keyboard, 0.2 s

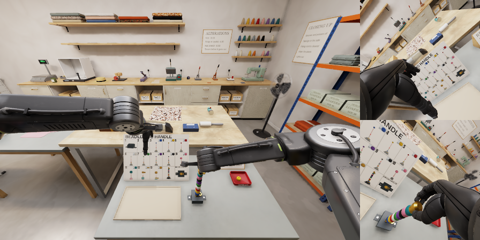R 96 484 366, -1 100 0, 19 0 98, 18, tips 10 24 104, 20 53 104, 6 55 105, -9 36 47, -18 35 42. L -122 312 354, 0 100 0, 2 0 -100, 81, tips 13 10 103, 18 -89 104, 3 -90 105, -11 -90 102, -24 -88 86. Base. Camera 736, 0 51 86, 100 0 0

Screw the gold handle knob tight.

R> e2 x15
